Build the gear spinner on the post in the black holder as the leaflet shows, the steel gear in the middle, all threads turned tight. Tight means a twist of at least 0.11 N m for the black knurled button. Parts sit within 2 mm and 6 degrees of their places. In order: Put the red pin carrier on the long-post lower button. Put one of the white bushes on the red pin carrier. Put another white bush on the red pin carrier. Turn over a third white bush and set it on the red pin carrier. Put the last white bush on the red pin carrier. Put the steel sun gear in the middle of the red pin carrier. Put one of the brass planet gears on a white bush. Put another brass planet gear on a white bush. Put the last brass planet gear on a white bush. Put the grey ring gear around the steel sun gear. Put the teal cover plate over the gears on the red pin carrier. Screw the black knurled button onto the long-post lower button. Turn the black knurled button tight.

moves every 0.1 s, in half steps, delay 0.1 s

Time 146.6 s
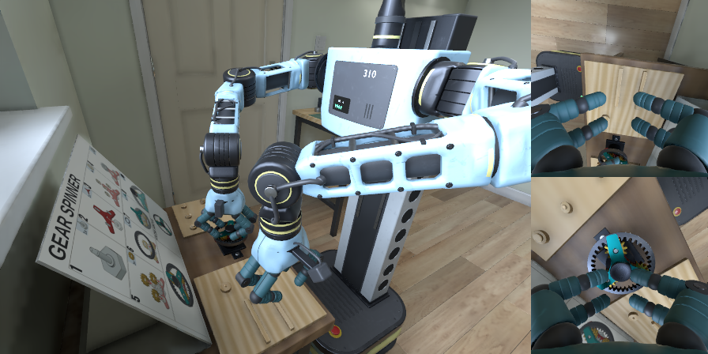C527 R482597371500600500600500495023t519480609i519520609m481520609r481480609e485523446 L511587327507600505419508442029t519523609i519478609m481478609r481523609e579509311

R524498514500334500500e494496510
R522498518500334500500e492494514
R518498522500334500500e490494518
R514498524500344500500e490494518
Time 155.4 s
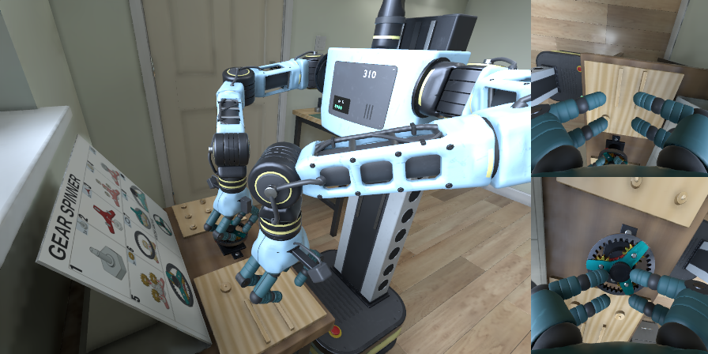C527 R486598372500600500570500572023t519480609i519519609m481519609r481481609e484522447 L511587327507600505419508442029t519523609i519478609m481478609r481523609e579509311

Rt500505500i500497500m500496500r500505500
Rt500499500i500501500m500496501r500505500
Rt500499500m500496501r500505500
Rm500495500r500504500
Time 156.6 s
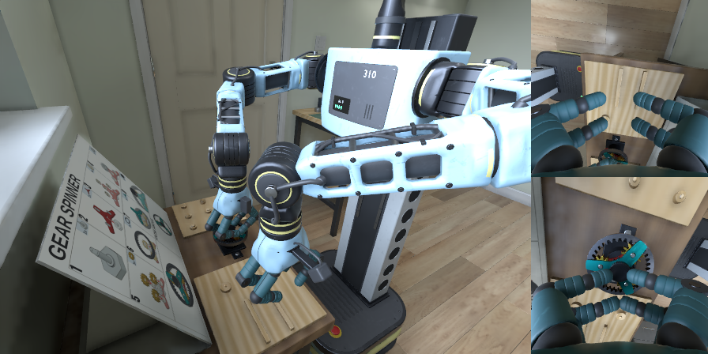C527 R486597372500600500573500568014t519485609i519516609m481507605r481494605e484522446 L511587327507600505419508442029t519523609i519478609m481478609r481523609e579509311

R478500496500644500500i500489494m500497498r500503498e506504490
R476500500500650500500e504502494
R476500504500654500500e502504496
R476502508500654500500e500502502
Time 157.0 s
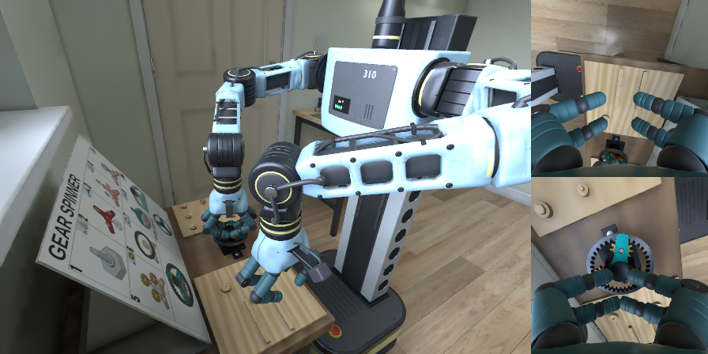C527 R483597371500600500600500506014t519485609i519516609m481507605r481494605e485523446 L511587327507600505419508442029t519523609i519478609m481478609r481523609e579509311

R478502512500654500500e496502510
R480502518500654500500e494502510
R484500520500654502500e492502514
R488500524500654502500e490502518
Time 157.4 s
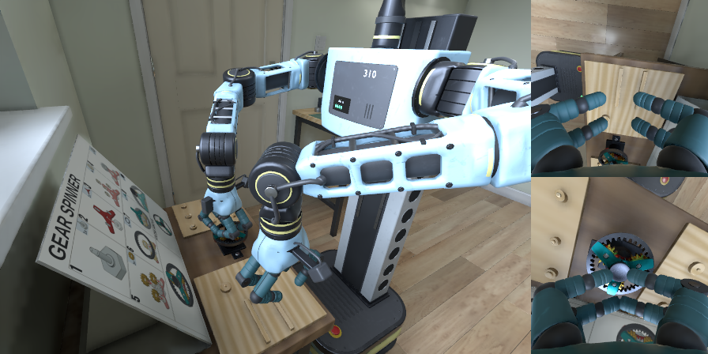C527 R480597373500600500573500431014t519485609i519516609m481507605r481494605e484523447 L511587327507600505419508442029t519523609i519478609m481478609r481523609e579509311

R492500526500652502500e488498524
R496502526500654500500e488498526
R502502526500654500500
R506502526500654500500
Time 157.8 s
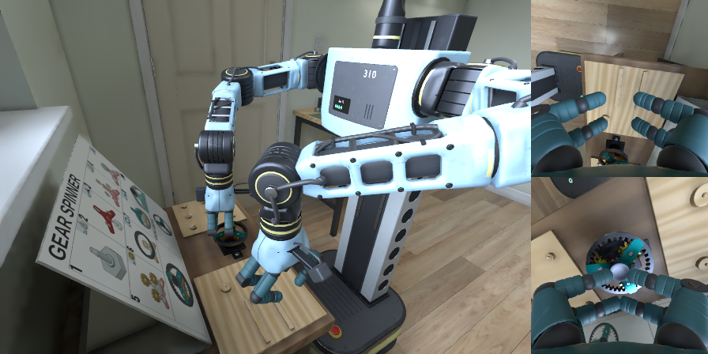C527 R478597376500600500500500400014t519485609i519516609m481507605r481494605e482523450 L511587327507600505419508442029t519523609i519478609m481478609r481523609e579509311

R510502524500654500500
R514502522500654500500e494504516
R518502518500654500500e496504510
R522502512500654500500e498502506
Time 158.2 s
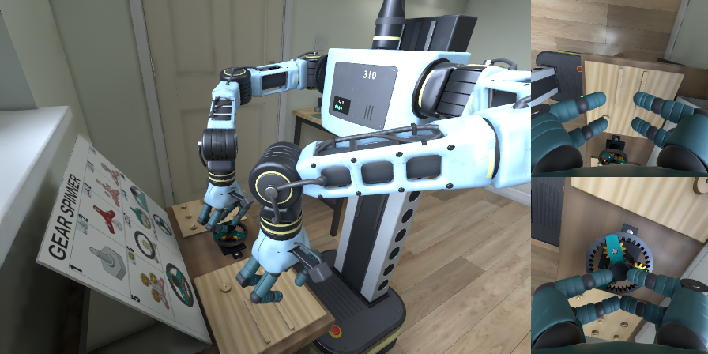C527 R480597379500600500428500431015t519485609i519516609m481507605r481494605e481523453 L511587327507600505419508442029t519523609i519478609m481478609r481523609e579509311

R524502506500652500500e500506500
R524502500500644500500e502506496
R520502498500632500500e502504498
R518502498500614500500
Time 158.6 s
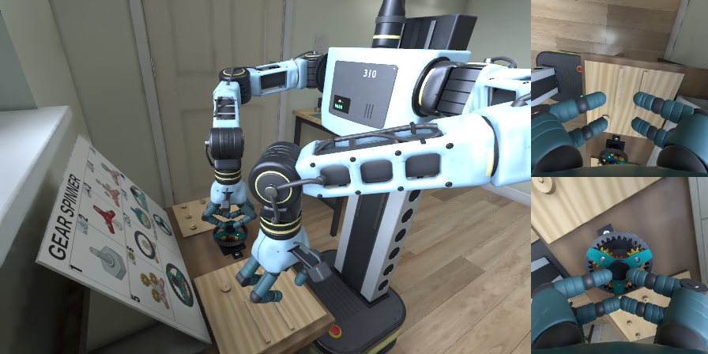C527 R483597381500600500400500504014t519484609i519515609m481507605r481494605e480523455 L511587327507600505419508442029t519523609i519478609m481478609r481523609e579509311

R514502498500592500500
R508502498502562500500
R504502500
hold
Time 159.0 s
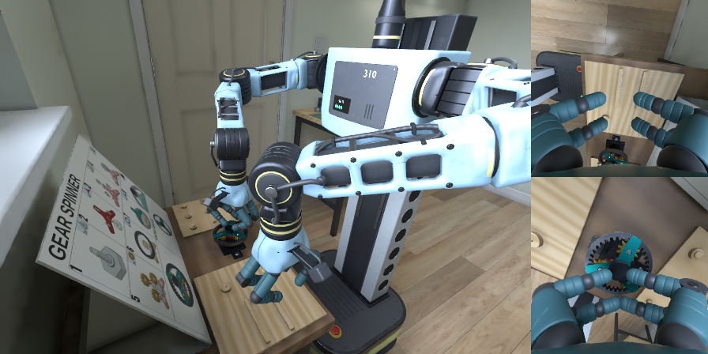C527 R485597380500600500416500554014t519484609i519515609m481507605r481494605e481524454 L511587327507600505419508442029t519523609i519478609m481478609r481523609e579509311

R500502502500506500500
hold
hold
hold
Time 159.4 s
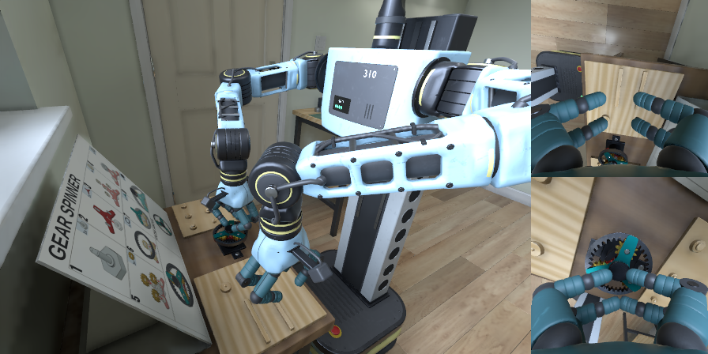C527 R486597380500600500420500559014t519485609i519515609m481507605r481494605e481524454 L511587327507600505419508442029t519523609i519478609m481478609r481523609e579509311

R502502502500516498500
R504502500500530498500
R504502500500530500500
hold
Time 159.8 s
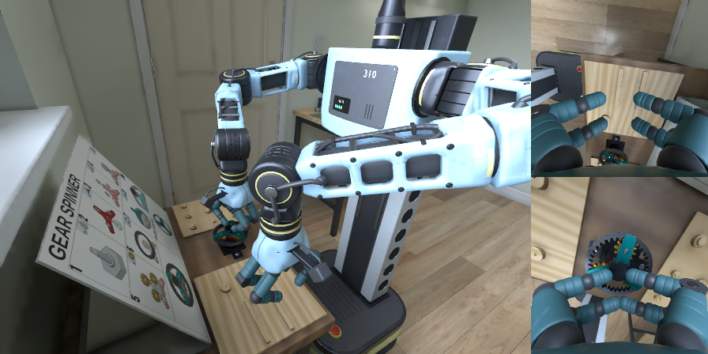C527 R486597379500600500426500568014t519485609i519515609m481507605r481494605e481524454 L511587327507600505419508442029t519523609i519478609m481478609r481523609e579509311

R500502502
hold
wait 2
R500500502500500500500
hold
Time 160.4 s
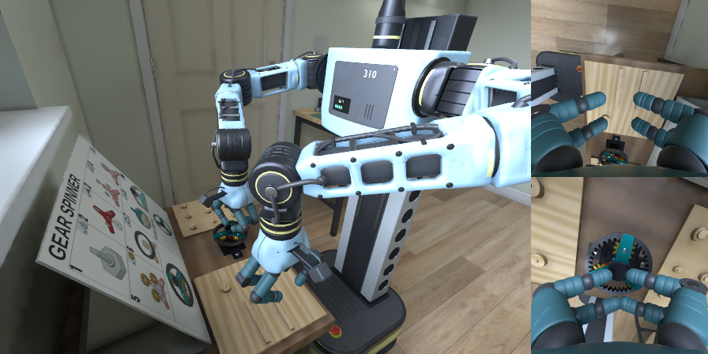C527 R486597379500600500429500570014t519485609i519515609m481507605r481494605e481524454 L511587327507600505419508442029t519523609i519478609m481478609r481523609e579509311

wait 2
Rt500505497i500494496m500498499r500502499
Rt500501500i500499500m500499500r500501500
Rt500498500i500502500m500502500r500498500
Rt500496500i500504500m500504500r500496500
Rt500491500i500509500m500511501r500489501
Rt500490501m500514502r500486502
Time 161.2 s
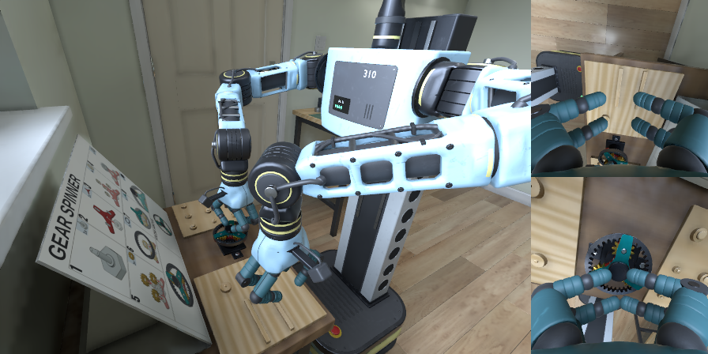C527 R486598379500600500429500570017t519483609i519516609m481508606r481492606e481524454 L511587327507600505419508442029t519523609i519478609m481478609r481523609e579509311

Rt500495500m500512502r500487502
Rt500499500m500508502r500492502
R502492502r500495501
R500480502
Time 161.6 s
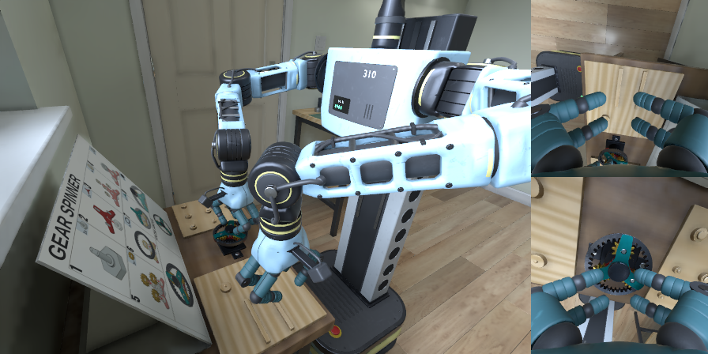C527 R486598379500600500429500570033t519475609i519524609m481522608r481479608e481524454 L511587327507600505419508442029t519523609i519478609m481478609r481523609e579509311

R498466508500502498500
R490452522r500499501
R478444542
R463444572
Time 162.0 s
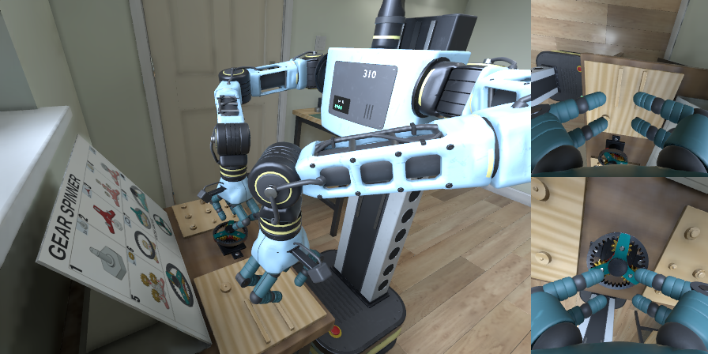C527 R486594380500600500429500571033t519475609i519524609m481523609r481476609e480523455 L511587327507600505419509442029t519523609i519478609m481478609r481523609e579509311

R451448595
R441454611e477472604
R439456617e483472610
R439456615e489468608
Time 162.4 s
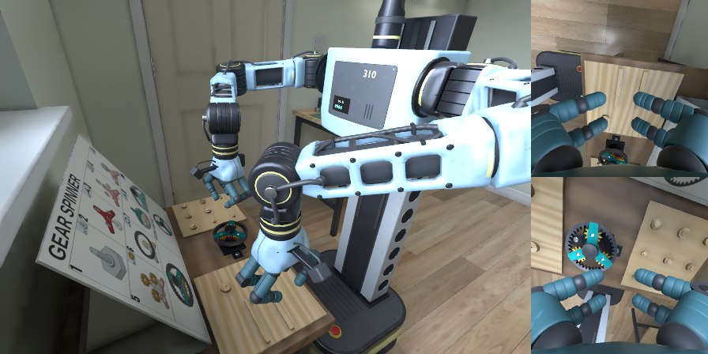C527 R479586392500600499429501571033t519475609i519524609m481524609r481476609e476519468 L511587327507600505419509442029t519523609i519478609m481478609r481523609e579509311

R445462607
R457468586
R469476562
hold
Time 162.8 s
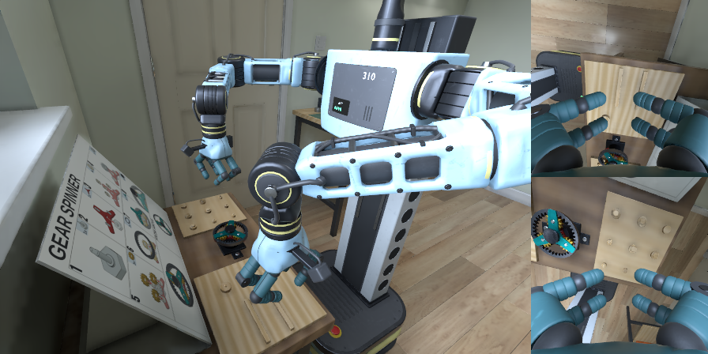C527 R470579409500600499429501571033t519475609i519524609m481524609r481476609e475514486 L511587327507600505419508442029t519523609i519478609m481478609r481523609e580510311

R492494518
hold
hold
hold
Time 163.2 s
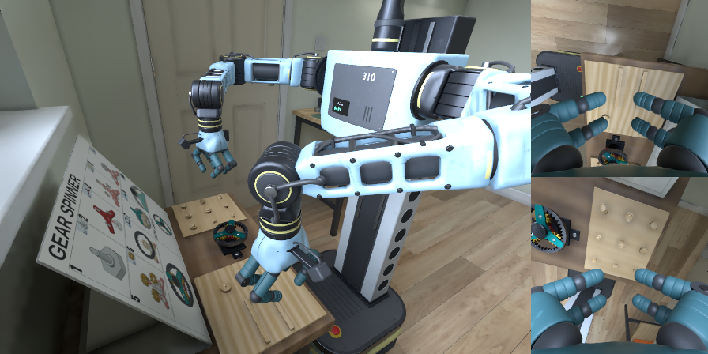C527 R468578412501600500429501571033t519475609i519524609m481524609r481476609e475514488 L511587327507600505419508442029t519523609i519478609m481478609r481523609e580510311

hold
hold
hold
hold
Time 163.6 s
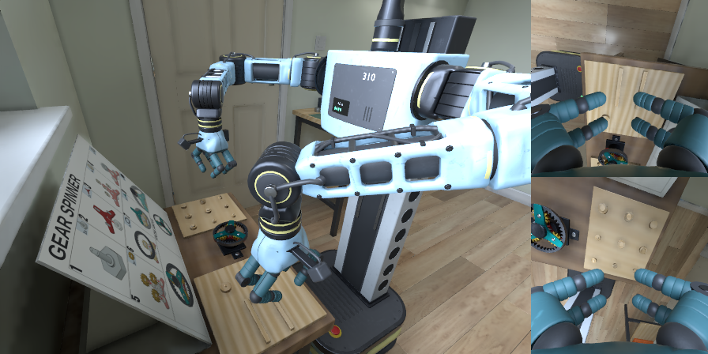C527 R468578412501600500429500571033t519475609i519524609m481524609r481476609e475514488 L511587327507600505419508442029t519523609i519478609m481478609r481523609e580510311

hold
hold
hold
hold
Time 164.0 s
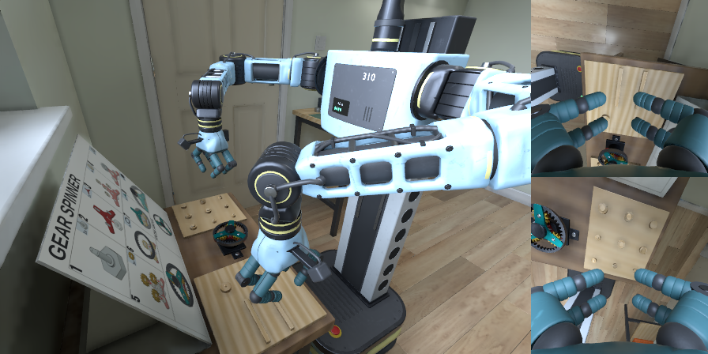C527 R468578412501600500429500571033t519475609i519524609m481524609r481476609e475514488 L511587327507600505419508442029t519523609i519478609m481478609r481523609e580510311

done
